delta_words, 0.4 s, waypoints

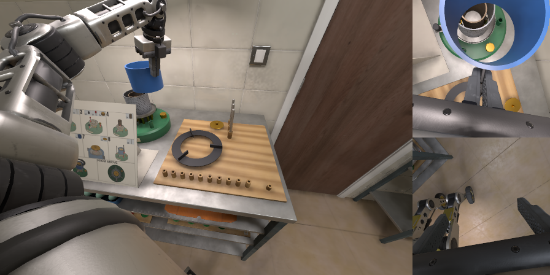R 432 265 -115, 0 100 0, 84 0 -54, 110. L -202 162 575, -26 94 22, 64 0 77, 6. Base. Head 33 41. Camera 479, 0 66 75, 100 0 0

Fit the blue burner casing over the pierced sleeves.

R right 0 L left 33 down 2 away 16 ccw 18 close 6 B500500500
